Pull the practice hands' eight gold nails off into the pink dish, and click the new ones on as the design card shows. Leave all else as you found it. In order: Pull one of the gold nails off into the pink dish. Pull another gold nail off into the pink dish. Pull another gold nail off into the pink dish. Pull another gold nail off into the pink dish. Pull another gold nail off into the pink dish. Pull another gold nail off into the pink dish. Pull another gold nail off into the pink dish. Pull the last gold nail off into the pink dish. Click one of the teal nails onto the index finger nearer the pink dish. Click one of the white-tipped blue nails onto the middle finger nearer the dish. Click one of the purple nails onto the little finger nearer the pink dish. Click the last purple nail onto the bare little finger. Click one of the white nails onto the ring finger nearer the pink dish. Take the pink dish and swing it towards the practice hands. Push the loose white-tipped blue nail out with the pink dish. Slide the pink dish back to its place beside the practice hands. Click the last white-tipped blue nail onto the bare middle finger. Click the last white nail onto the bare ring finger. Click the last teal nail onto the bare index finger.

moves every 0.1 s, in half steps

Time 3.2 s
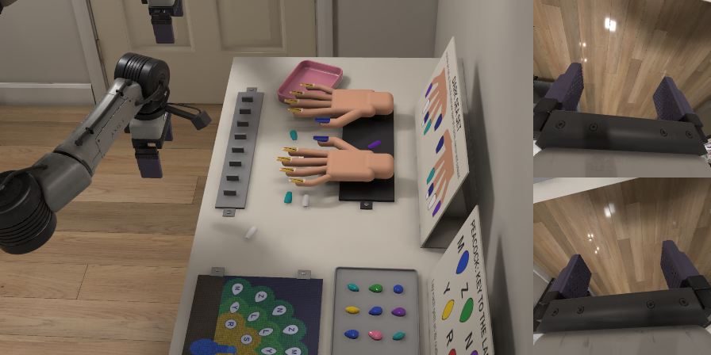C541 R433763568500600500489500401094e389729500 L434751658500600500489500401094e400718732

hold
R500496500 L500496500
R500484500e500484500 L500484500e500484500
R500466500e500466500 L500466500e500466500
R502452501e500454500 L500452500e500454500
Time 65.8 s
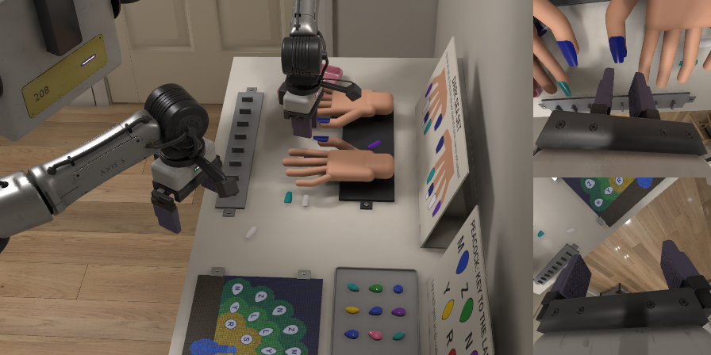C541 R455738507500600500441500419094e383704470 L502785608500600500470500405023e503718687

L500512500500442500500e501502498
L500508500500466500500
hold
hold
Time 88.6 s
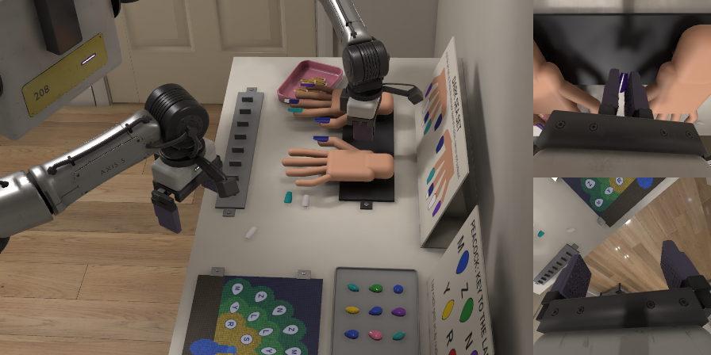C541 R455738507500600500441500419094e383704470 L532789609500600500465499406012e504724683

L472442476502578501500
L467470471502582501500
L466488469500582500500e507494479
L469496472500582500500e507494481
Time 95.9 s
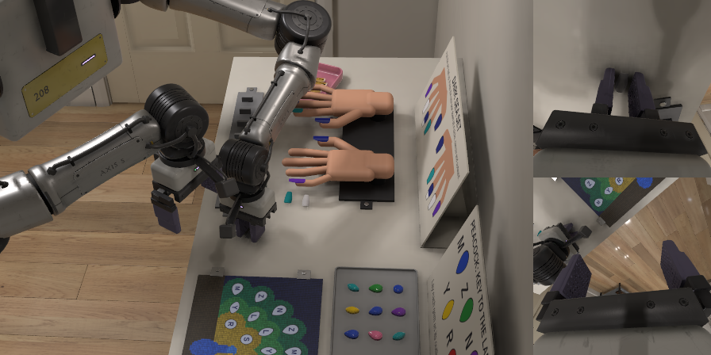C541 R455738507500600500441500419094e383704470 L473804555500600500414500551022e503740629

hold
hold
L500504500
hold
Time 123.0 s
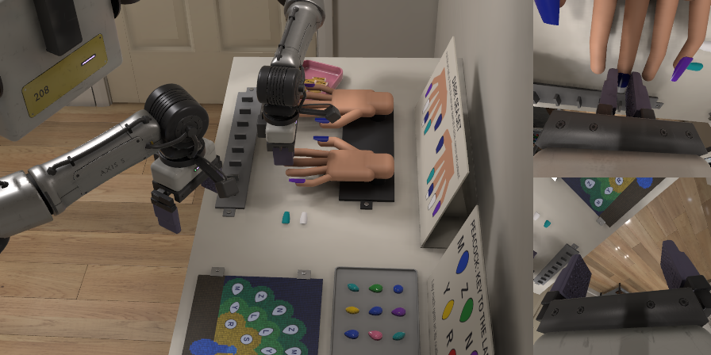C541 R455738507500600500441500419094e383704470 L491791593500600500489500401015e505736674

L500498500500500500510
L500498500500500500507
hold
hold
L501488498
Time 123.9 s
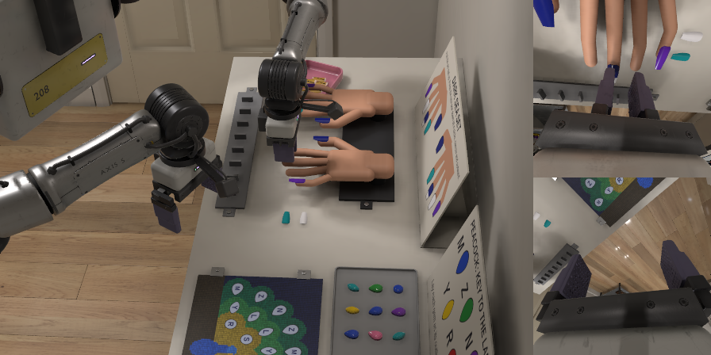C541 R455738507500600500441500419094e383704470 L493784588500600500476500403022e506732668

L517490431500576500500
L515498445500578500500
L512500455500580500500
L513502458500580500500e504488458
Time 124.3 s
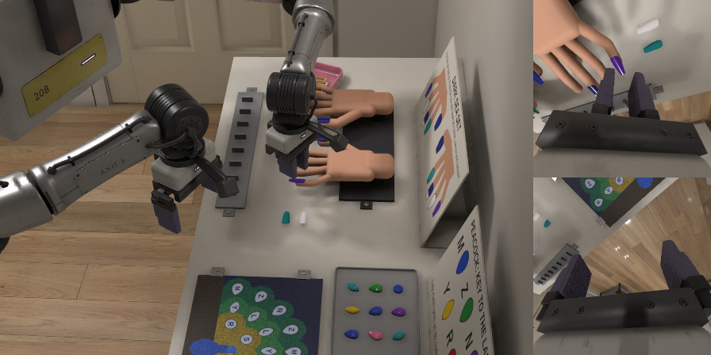C541 R455738507500600500441500419094e383704470 L496783577500600500434500425022e508732656

L512504455500580500500
L512514455500580500500
L511528457498580499500
L510548465498572499500
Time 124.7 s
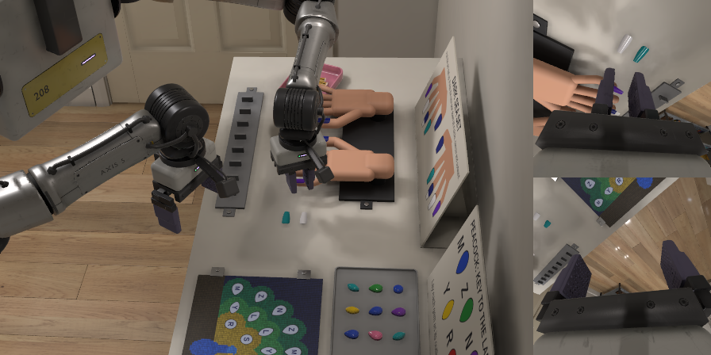C541 R455738507500600500441500419094e383704470 L498786566500600500402500481022e508731647

L506568478500558500500
L502570490500538500500
L501556498500518500500
L500532500
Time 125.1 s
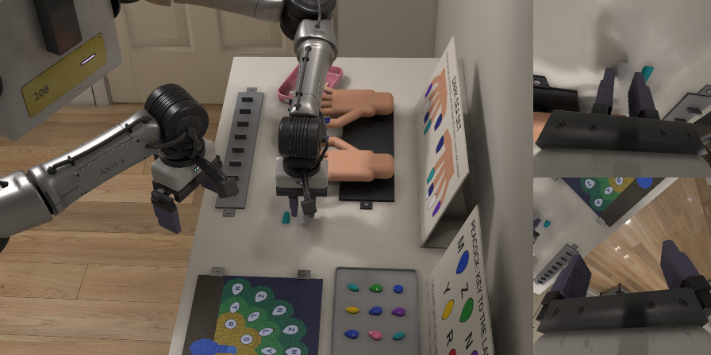C541 R455738507500600500441500419094e383704470 L499799563499600500401499510022e506737643

hold
hold
hold
L502508501
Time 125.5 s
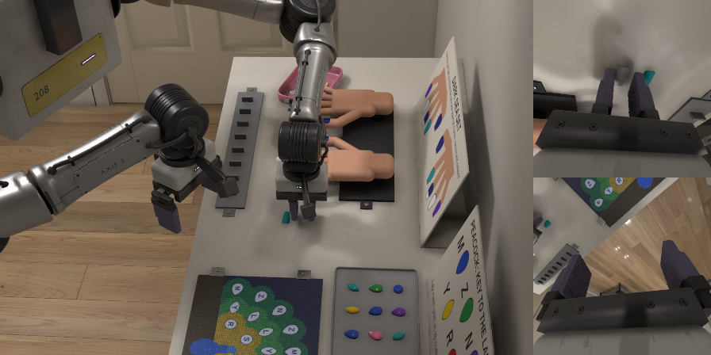C541 R455738507500600500441500419094e383704470 L499801563500600500401500511022e506738643

L502516501498502499500e501500498
L500520500
L500514500500500500478
hold
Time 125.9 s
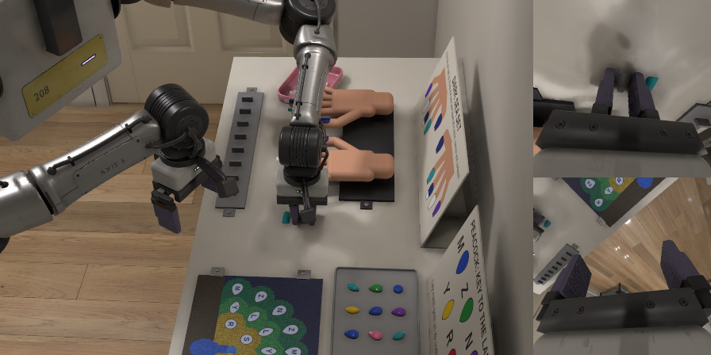C541 R455738507500600500441500419094e383704470 L499804564500600500401500511022e506738643

L500504500
hold
hold
hold
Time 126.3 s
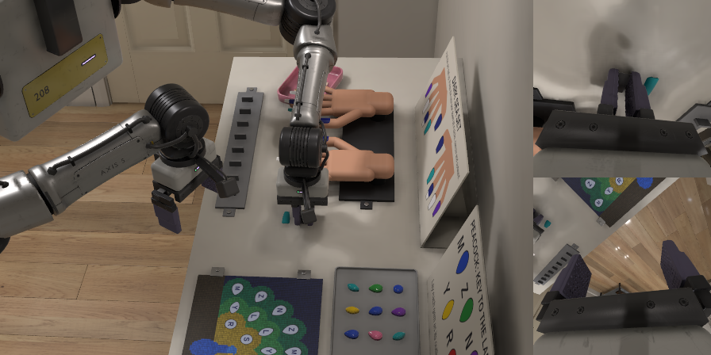C541 R455738507500600500441500419094e383704470 L499804563500600500401500511013e506738643

L497502501
L497496501
L497486501
L500464500500496500500
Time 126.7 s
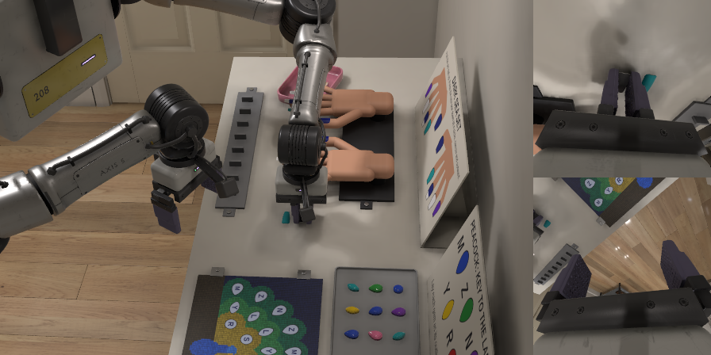C541 R455738507500600500441500419094e383704470 L499802564500600500401500511013e506738643

L503444499500488500500
L502432501500462500500
L497430505500438500500
L495442515500424500500
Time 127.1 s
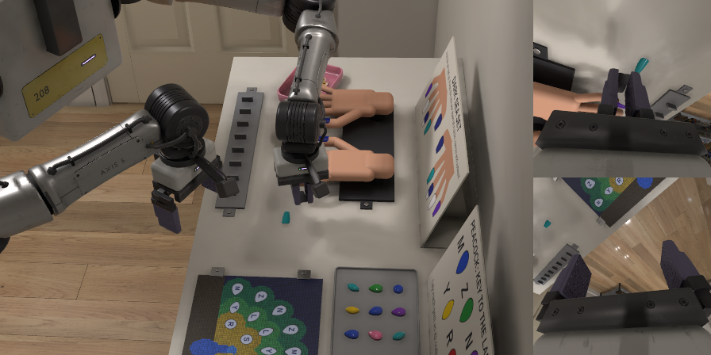C541 R455738507500600500441500419094e383704470 L499788564500600499402500479013e508733645

L493458523500422500500e504486524
L491472529500422500500e503488526
L490482531500420500500
L488492534502420501500
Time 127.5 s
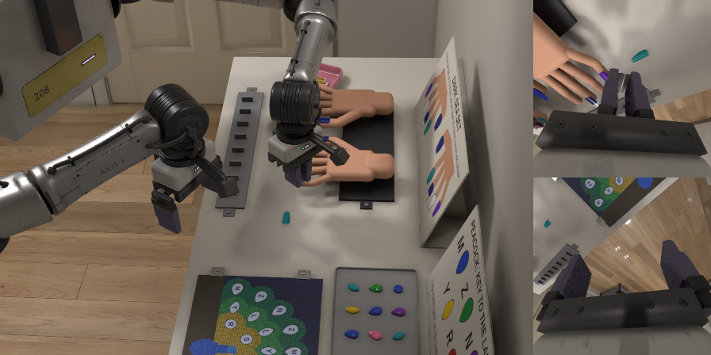C541 R455738507500600500441500419094e383704470 L497783570501600500429500430013e508731650

L489496539502422501500
L487500547500422500500
L484504554500424500500
L483518556500440500500
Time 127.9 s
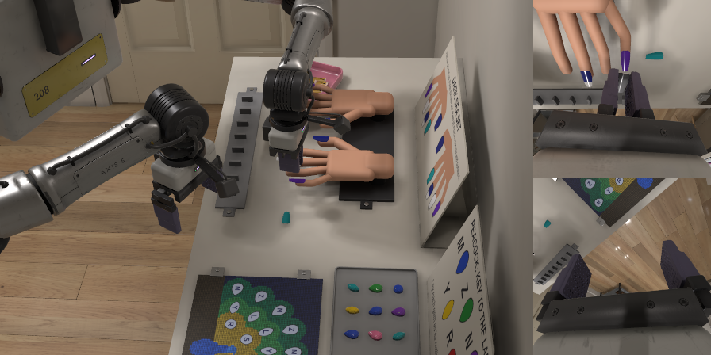C541 R455738507500600500441500419094e383704470 L494783580501600500476500403013e508733659

L484528548500458500500
L491530529500478500500e495508531
L495526511e498504510
L500516500
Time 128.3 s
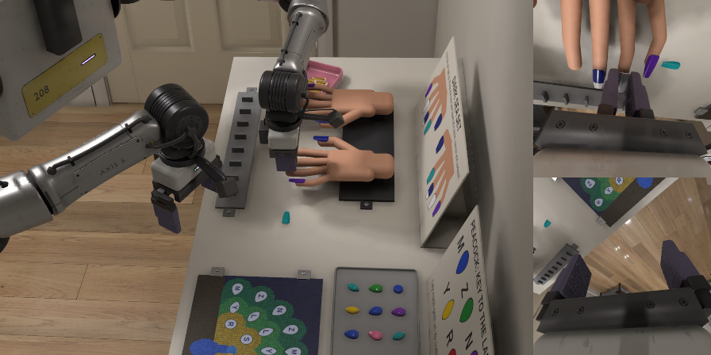C541 R455738507500600500441500419094e383704470 L492789586501600500489500401013e506735666

hold
hold
hold
L500506500499500502500
L500514500
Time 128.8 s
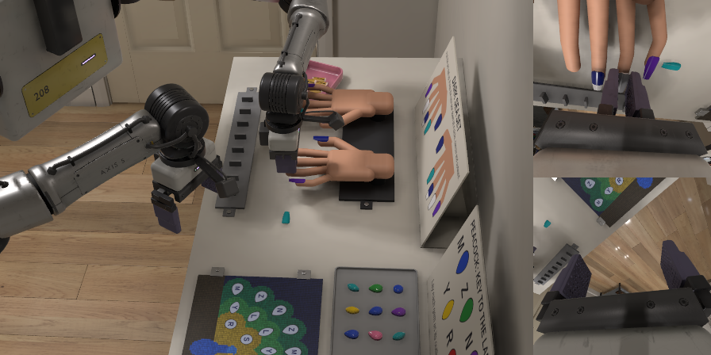C541 R455738507500600500441500419094e383704470 L492790586500600500489500401013e506736666

L499516502
L499514502
L499516502
L499520502
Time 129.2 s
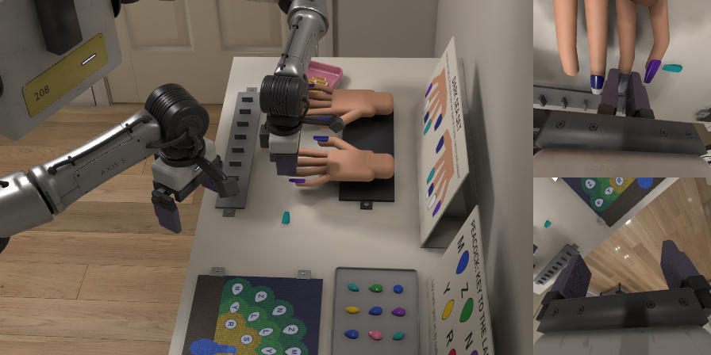C541 R455738507500600500441500419094e383704470 L492791586500600500489500401013e506737666

hold
L496516503
L499508502
L500500500
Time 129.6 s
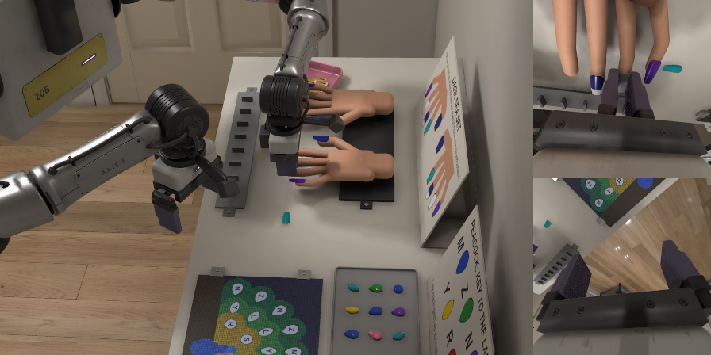C541 R455738507500600500441500419094e383704470 L492791586500600500489500401013e506737666

L500498500
hold
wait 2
L500498500500500500510
L500498500500500500509
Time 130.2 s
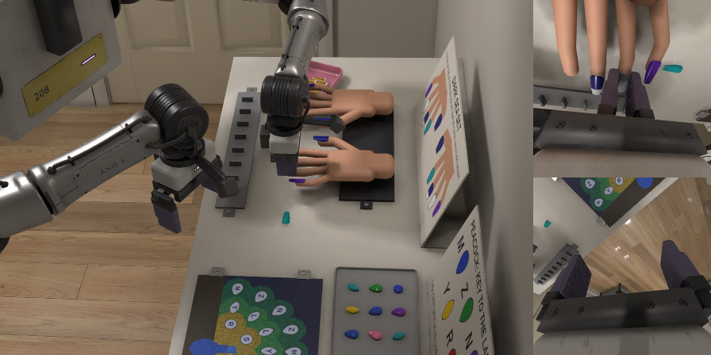C541 R455738507500600500441500419094e383704470 L492791586500600500489500401013e506737666

hold
hold
hold
hold
L500496500
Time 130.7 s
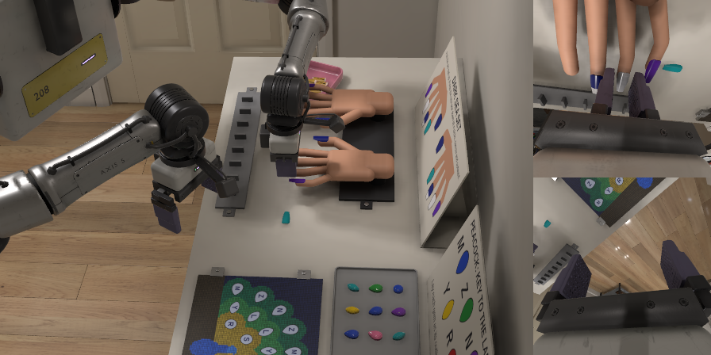C541 R455738507500600500441500419094e383704470 L492791586500600500489500401022e506737666

L501482498
L500466491500508500500
L498462471500532500500
L495470449500558500500
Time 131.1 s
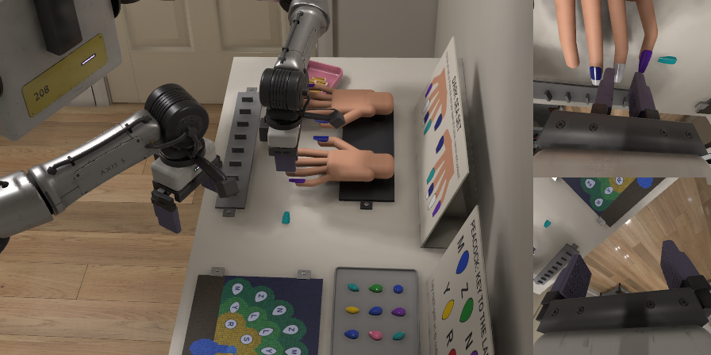C541 R455738507500600500441500419094e383704470 L492785583500600500480500402022e507734663

L494482442500572500500
L496494452500576500500e506488450
L497502463500576500500e504486458
L498506466500576500500
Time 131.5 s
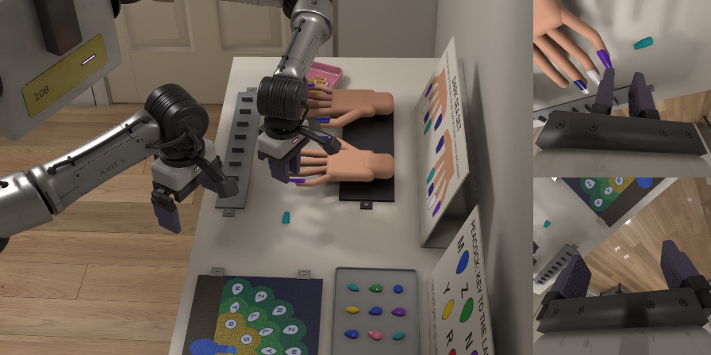C541 R455738507500600500441500419094e383704470 L491783573500600500433500426022e508732653

L496510467500576500500
L497516470500576500500
L498526475498576499500
L499538478498576499500
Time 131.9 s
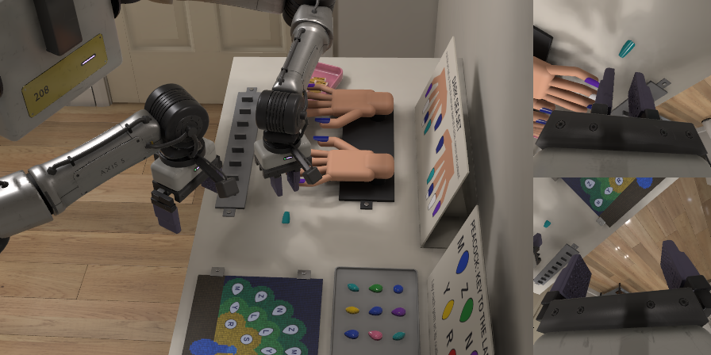C541 R455738507500600500441500419094e383704470 L491787567500600500404500471022e508732646

L498552486500568500500
L497562492500556500500
L499556497500532500500
L500540500500512500500e496512494
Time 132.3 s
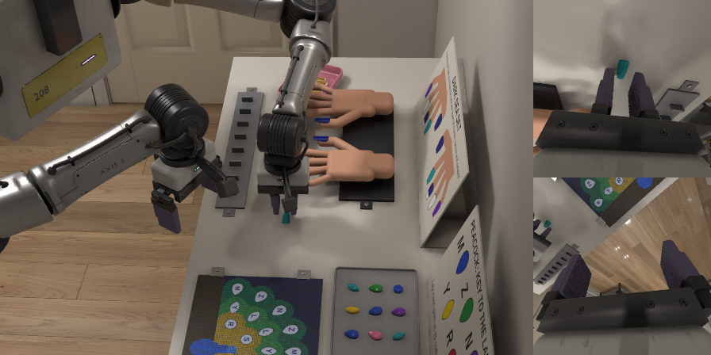C541 R455738507500600500441500419094e383704470 L491798564500600500401500510022e507737643

L500520500
hold
hold
L500508500
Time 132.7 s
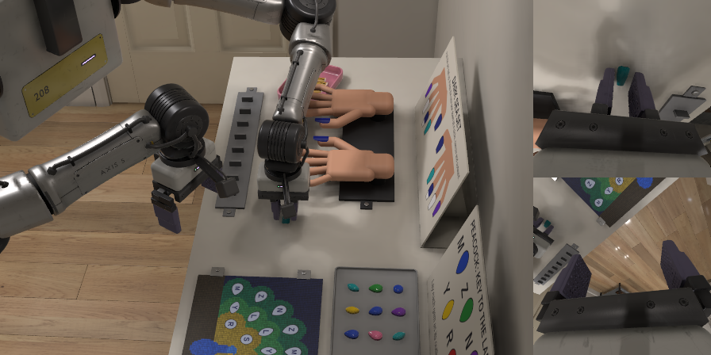C541 R455738507500600500441500419094e383704470 L491801564500600500401500511022e506737643

L500518500
L500520500
L500514500498500499478
hold
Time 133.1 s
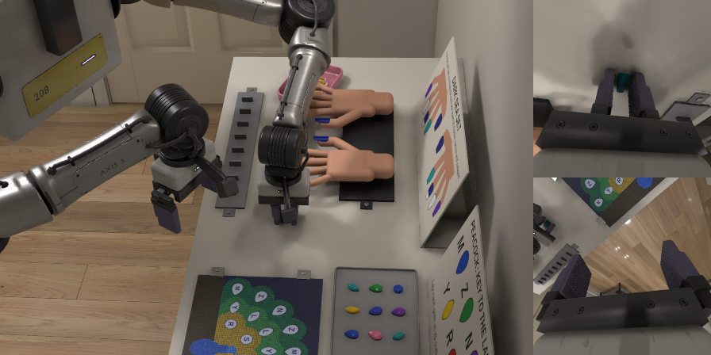C541 R455738507500600500441500419094e383704470 L491804564500600500401500511022e506739643

L500504500
hold
L502504501
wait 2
L502496501
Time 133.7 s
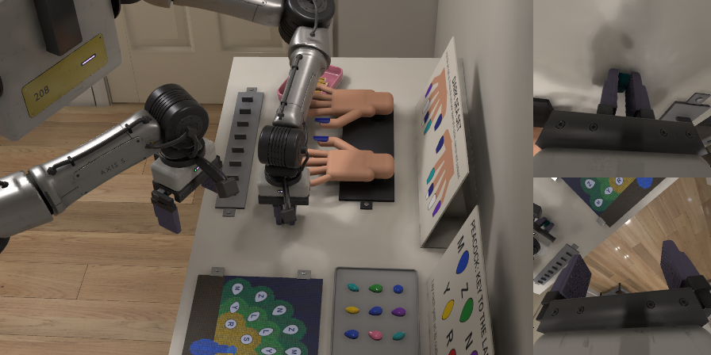C541 R455738507500600500441500419094e383704470 L491804564500600500401500511014e506739643

L500486500
L500462500500498500500
L501438503500492500500
L502418510500466500500
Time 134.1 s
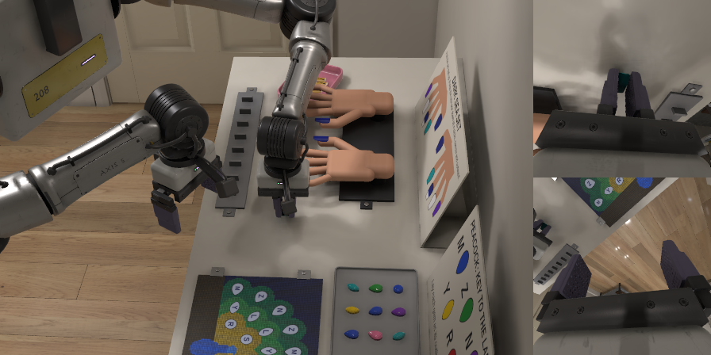C541 R455738507500600500441500419094e383704470 L491797565500600499400500509014e507736644

L502412523502440501500
L504434539502424501500e508472539
L505464551500420500500e505482551
L505486555500416500500e502492558
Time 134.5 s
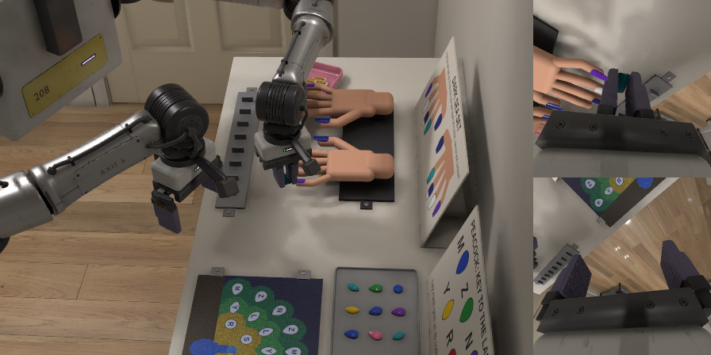C541 R455738507500600500441500419094e383704470 L491783572500600500408500461014e508730652

L505496555500414500500
L505502555502414501500
L505502560500416500500
L506502571499418502500
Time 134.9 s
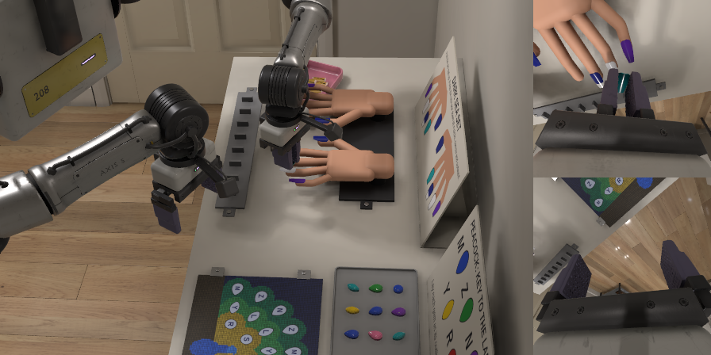C541 R455738507500600500441500419094e383704470 L493783584500600500447500415014e507731664

L508504581499422502500
L507514579500442500500
L507524565500464500500
L504530539500484500500
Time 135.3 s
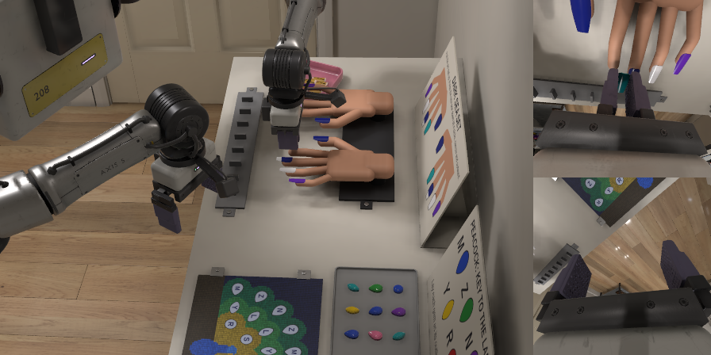C541 R455738507500600500441500419094e383704470 L494785599500600500487500401014e504732680

L501530516
hold
L501506498
hold
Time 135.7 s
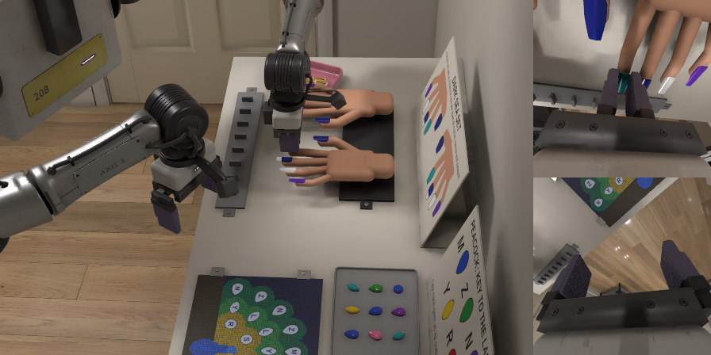C541 R455738507500600500441500419094e383704470 L494789601500600500490500401014e503733682

hold
L498508499
L498514499502500501500e503500495
L498516499
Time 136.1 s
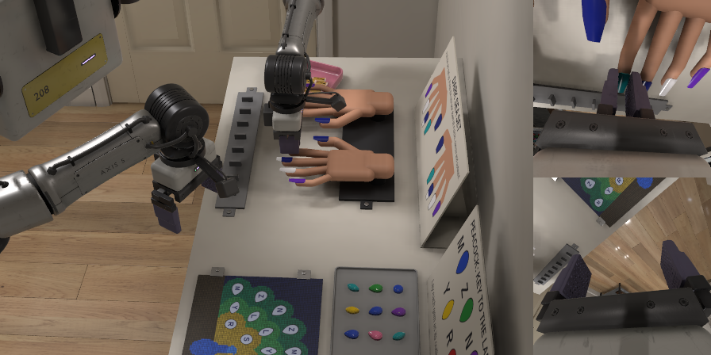C541 R455738507500600500441500419094e383704470 L494791601500600500490500401014e503733682

L497514501
L497516501
L496520503
hold
